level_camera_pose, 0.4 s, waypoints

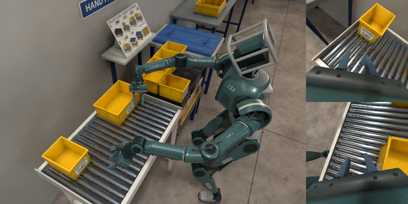R -84 956 937, 1 82 -57, -100 1 1, 41. L -197 946 520, -67 74 -1, -1 1 100, 41. Base. Camera 1923, 1 71 70, 100 -1 0
R479739484501582443400501501041 L451736380433574499499501600041 B500500500

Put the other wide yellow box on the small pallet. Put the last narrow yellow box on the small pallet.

B529565429
